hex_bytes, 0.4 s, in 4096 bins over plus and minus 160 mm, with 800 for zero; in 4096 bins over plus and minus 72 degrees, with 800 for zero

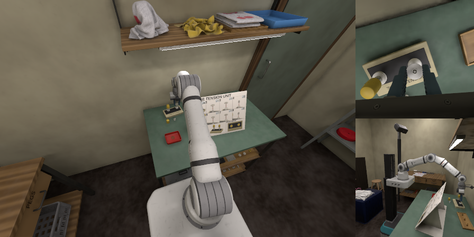R -7 720 818, -2 99 12, 99 0 15, 26. Base. Head -18 48. Camera 809, 0 74 67, 100 0 0

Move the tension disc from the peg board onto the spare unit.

7F77FF830800800800FFF800800800800800
